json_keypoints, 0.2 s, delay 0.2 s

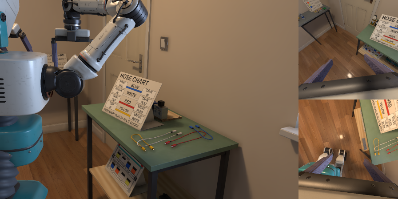R 300 -220 353, 0 0 -100, 0 -100 0, 128. L 574 77 382, 58 -18 -80, -29 -96 0, 128. Base. Camera -826 -373 551, 95 -14 -27, -13 -99 5
{"right": {"points": [300.7, -219.9, 472.9, 300.5, -146.0, 352.8, 300.5, -294.0, 353.0]}, "left": {"points": [504.1, 98.7, 477.0, 551.9, 6.5, 381.6, 595.3, 148.0, 381.5]}, "base": [0.0, 0.0, 0.000]}

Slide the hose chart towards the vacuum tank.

{"right": {"points": [300.3, -220.2, 472.9, 300.3, -146.2, 352.9, 300.3, -294.2, 352.8]}, "left": {"points": [503.8, 98.0, 477.4, 551.6, 6.1, 381.8, 594.8, 147.7, 381.9]}, "base": [0.0, 0.0, 0.203]}
